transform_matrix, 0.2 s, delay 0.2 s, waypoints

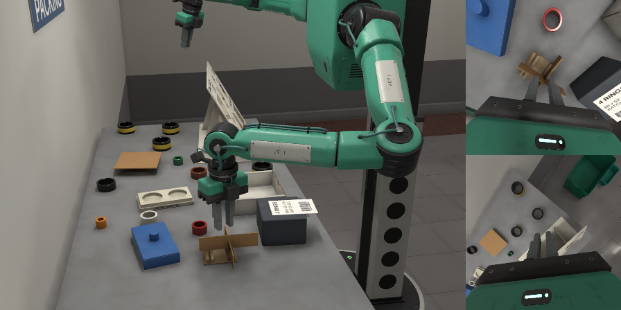R 550 -383 1152, 20 -18 -96, -64 -77 0, 12. L 494 493 881, 1 0 -100, -89 -46 -1, 22. Base. Camera 579 1564 1494, -9 -92 -38, -99 11 -2
right matrix: 0.743 -0.638 0.204 0.550 -0.613 -0.770 -0.175 -0.383 0.269 0.005 -0.963 1.152; gripper: 0.012
left matrix: 0.462 -0.887 0.010 0.494 -0.887 -0.462 -0.001 0.493 0.006 -0.009 -1.000 0.881; gripper: 0.022
base: 0.000 0.000 0.000

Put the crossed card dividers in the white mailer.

right matrix: 0.748 -0.630 0.209 0.550 -0.604 -0.777 -0.178 -0.383 0.274 0.006 -0.962 1.152
left matrix: 0.059 -0.998 0.007 0.486 -0.998 -0.059 -0.004 0.484 0.005 -0.007 -1.000 0.878
